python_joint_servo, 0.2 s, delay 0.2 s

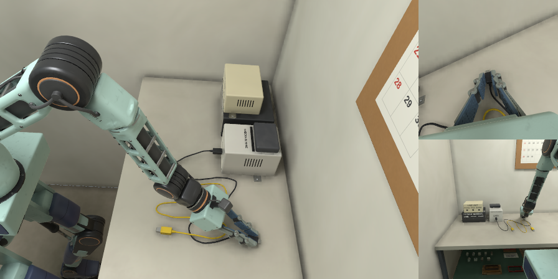R joints 6 46 4 113 -159 31 -13, 683 -66 882, 76 -18 -63, -24 -97 0, 17. Torso joints 371. Base. Camera 515 -447 1720, 5 65 -76, 100 0 7
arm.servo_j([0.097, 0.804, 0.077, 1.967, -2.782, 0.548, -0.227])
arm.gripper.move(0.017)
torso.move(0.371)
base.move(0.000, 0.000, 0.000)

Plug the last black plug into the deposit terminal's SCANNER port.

arm.servo_j([0.117, 0.738, 0.112, 1.992, -2.721, 0.507, -0.298])
arm.gripper.move(0.000)
